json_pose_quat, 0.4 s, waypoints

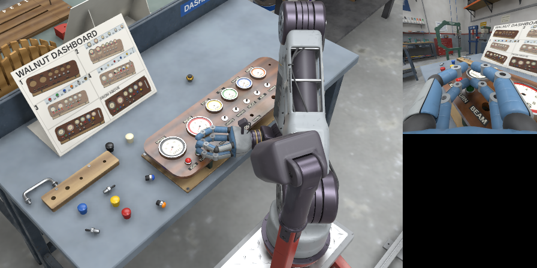R 644 -39 111, 64 77 0, 77 -64 2, 4, tips 19 -10 147, 18 10 147, -18 7 147, -18 -7 147. Base. Camera 0 626 1184, 46 -48 -74, -72 -69 0
{"arm": {"position": [0.644, -0.039, 0.111], "rotation": [0.296, -0.637, -0.305, -0.643], "gripper": 0.004, "thumb": [0.019, -0.010, 0.147], "index": [0.018, 0.010, 0.147], "middle": [-0.018, 0.007, 0.147], "ring": [-0.018, -0.007, 0.147]}, "base": [0.000, 0.000, 0.000]}

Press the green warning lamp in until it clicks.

{"arm": {"position": [0.644, -0.039, 0.104], "gripper": 0.001, "thumb": [0.019, 0.004, 0.141], "index": [0.018, -0.010, 0.138], "middle": [-0.018, -0.012, 0.138], "ring": [-0.018, 0.011, 0.138]}, "base": [0.000, 0.001, 0.000]}
